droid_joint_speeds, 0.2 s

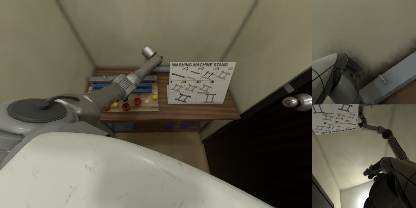R joints -58 13 -19 93 -10 101 -120, 81 -291 192, 44 -35 82, 52 85 9, 104, tips 9 -10 133, 25 112 135, 7 113 135, -11 113 131. L joints 46 19 -18 46 6 -55 43, 835 355 78, 3 2 -100, -92 -39 -4, 59, tips 13 -13 134, 25 -88 135, 7 -88 135, -11 -90 132. Torso joints 855. Base. Camera 116 26 719, 49 20 -85, 38 -93 0

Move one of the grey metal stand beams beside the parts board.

[0.00, 0.00, 0.00, 0.00, 0.00, 0.00, 0.00, 0.00, 0.000, 0.000, 0.000, 0.000, 0.000, 0.000, 0.000, 0.000, 0.000, 0.000, 0.000, 0.000, -0.14, -0.08, -0.13, -0.25, -0.54, 0.66, 0.48, 0.43, 0.000, 0.000, 0.000, 0.000, 0.000, 0.000, 0.000, 0.000, 0.000, 0.000, 0.000, 0.000, 0.000, 0.000, 0.000, 0.00]
